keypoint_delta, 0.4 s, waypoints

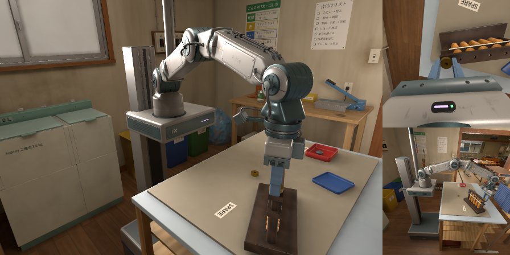R 175 294 434, 0 100 0, 44 0 90, 28. Base. Camera 489, -1 33 94, 100 4 0

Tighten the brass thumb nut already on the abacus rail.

R500500500491500537512500459 B500500500
